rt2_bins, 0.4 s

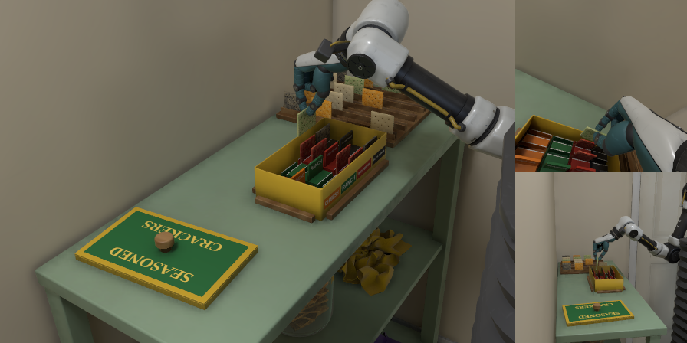R 475 -333 138, 19 -5 -98, 86 -48 20, 0, tips 15 38 124, 17 54 125, 7 45 63, -10 43 55, -22 42 51. Base. Camera 186 629 589, 33 -80 -50, -93 -35 -5

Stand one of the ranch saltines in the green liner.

0 140 150 100 127 130 150 255 128 128 128 128 128 128 128 128 128 128 128 128 128 128 128 128 128 128
